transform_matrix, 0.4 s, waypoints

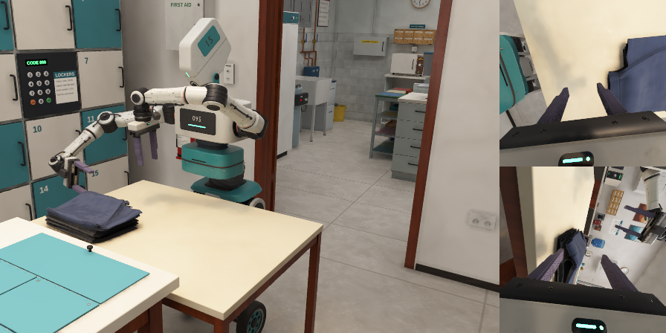R 513 -278 88, 10 99 -11, -8 12 99, 94. L 397 -46 209, -10 -1 -99, 99 6 -10, 70. Base. Camera 1635 1294 725, -79 -54 -29, -57 82 3
right matrix: -0.992 -0.075 0.102 0.513 0.092 0.118 0.989 -0.278 -0.087 0.990 -0.110 0.088; gripper: 0.094
left matrix: -0.065 0.993 -0.101 0.397 0.998 0.064 -0.008 -0.046 -0.001 -0.101 -0.995 0.209; gripper: 0.070
base: 0.000 0.000 0.000

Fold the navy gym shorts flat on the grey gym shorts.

right matrix: -0.996 -0.007 0.085 0.531 0.084 0.095 0.992 -0.264 -0.015 0.995 -0.094 0.087
left matrix: -0.063 0.994 -0.086 0.397 0.998 0.063 -0.005 -0.051 0.000 -0.086 -0.996 0.210
